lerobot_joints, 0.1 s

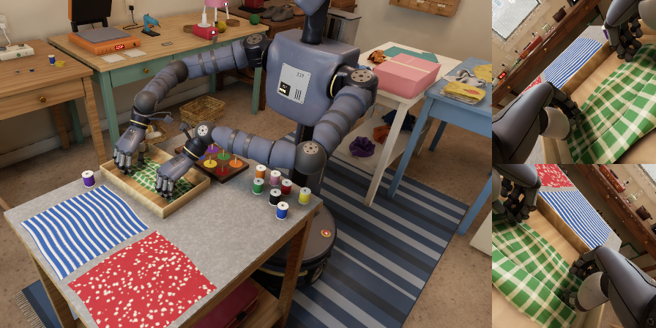R joints 65 43 -67 86 58 -59 23, 653 -209 800, 1 0 -100, 94 33 1, 31, tips 15 25 124, 21 70 125, 4 73 125, -13 69 122, -28 71 109. L joints 71 11 -82 81 30 -70 67, 643 -43 798, 15 -2 -99, -98 14 -15, 0, tips 16 -43 122, 21 -57 125, 4 -55 124, -13 -52 122, -28 -54 110. Torso joints 573. Base. Camera 1101 669 1525, -61 -53 -59, -69 72 7
{"right_j1.pos": 64.9, "right_j2.pos": 42.7, "right_j3.pos": -66.7, "right_j4.pos": 85.6, "right_j5.pos": 57.8, "right_j6.pos": -58.8, "right_j7.pos": 22.6, "right_grip.pos": 32, "right_thumb_x.pos": 15.3, "right_thumb_y.pos": 25.2, "right_thumb_z.pos": 123.9, "right_index_x.pos": 21.1, "right_index_y.pos": 69.7, "right_index_z.pos": 124.7, "right_middle_x.pos": 4.1, "right_middle_y.pos": 72.6, "right_middle_z.pos": 125.0, "right_ring_x.pos": -12.6, "right_ring_y.pos": 68.6, "right_ring_z.pos": 121.8, "right_little_x.pos": -27.8, "right_little_y.pos": 70.7, "right_little_z.pos": 109.3, "left_j1.pos": 71.0, "left_j2.pos": 11.3, "left_j3.pos": -81.9, "left_j4.pos": 80.9, "left_j5.pos": 29.6, "left_j6.pos": -70.0, "left_j7.pos": 67.4, "left_grip.pos": 0, "left_thumb_x.pos": 16.0, "left_thumb_y.pos": -42.8, "left_thumb_z.pos": 121.8, "left_index_x.pos": 20.7, "left_index_y.pos": -56.5, "left_index_z.pos": 124.7, "left_middle_x.pos": 4.1, "left_middle_y.pos": -55.2, "left_middle_z.pos": 124.3, "left_ring_x.pos": -12.8, "left_ring_y.pos": -51.7, "left_ring_z.pos": 121.8, "left_little_x.pos": -27.6, "left_little_y.pos": -53.9, "left_little_z.pos": 109.6, "t1.pos": 573.0, "forward.pos": 0.0, "left.pos": 0.0, "turn_left.pos": 0.0}

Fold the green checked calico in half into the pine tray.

{"right_j1.pos": 64.2, "right_j2.pos": 43.3, "right_j3.pos": -66.7, "right_j4.pos": 86.4, "right_j5.pos": 57.2, "right_j6.pos": -57.9, "right_j7.pos": 23.1, "right_grip.pos": 4, "right_thumb_x.pos": 17.2, "right_thumb_y.pos": 46.1, "right_thumb_z.pos": 118.2, "right_index_x.pos": 20.6, "right_index_y.pos": 59.0, "right_index_z.pos": 122.2, "right_middle_x.pos": 4.1, "right_middle_y.pos": 66.4, "right_middle_z.pos": 123.5, "right_ring_x.pos": -12.6, "right_ring_y.pos": 66.7, "right_ring_z.pos": 121.8, "right_little_x.pos": -27.3, "right_little_y.pos": 69.0, "right_little_z.pos": 109.4, "left_j1.pos": 70.9, "left_j2.pos": 11.2, "left_j3.pos": -82.0, "left_j4.pos": 80.7, "left_j5.pos": 29.6, "left_j6.pos": -69.9, "left_j7.pos": 67.4, "left_grip.pos": 0, "left_thumb_x.pos": 17.7, "left_thumb_y.pos": -57.3, "left_thumb_z.pos": 115.5, "left_index_x.pos": 20.2, "left_index_y.pos": -45.9, "left_index_z.pos": 120.5, "left_middle_x.pos": 4.4, "left_middle_y.pos": -51.3, "left_middle_z.pos": 122.6, "left_ring_x.pos": -12.8, "left_ring_y.pos": -52.1, "left_ring_z.pos": 121.8, "left_little_x.pos": -27.4, "left_little_y.pos": -54.3, "left_little_z.pos": 109.6, "t1.pos": 572.7, "forward.pos": 0.0, "left.pos": 0.0, "turn_left.pos": 0.0}
